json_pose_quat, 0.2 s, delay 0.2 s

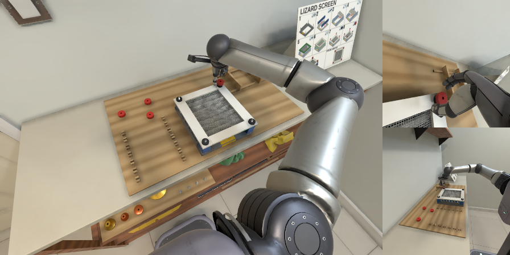R 543 -364 989, 0 0 -100, 65 -76 0, 44, tips 12 11 104, 20 68 105, 5 68 105, -8 34 55. Base. Head -27 56. Camera 114 -35 1416, 51 -25 -83, -45 -89 0
{"arm": {"position": [0.543, -0.364, 0.989], "rotation": [0.000, 0.938, 0.347, -0.001], "gripper": 0.044, "thumb": [0.012, 0.011, 0.104], "index": [0.020, 0.068, 0.105], "middle": [0.005, 0.068, 0.105], "ring": [-0.008, 0.034, 0.055]}, "base": [0.000, 0.000, 0.000], "head": [-0.464, 0.970]}

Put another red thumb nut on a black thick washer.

{"arm": {"position": [0.572, -0.276, 1.001], "rotation": [0.000, 0.864, 0.503, -0.001], "gripper": 0.045, "thumb": [0.012, 0.010, 0.104], "index": [0.020, 0.068, 0.106], "middle": [0.006, 0.068, 0.105]}}
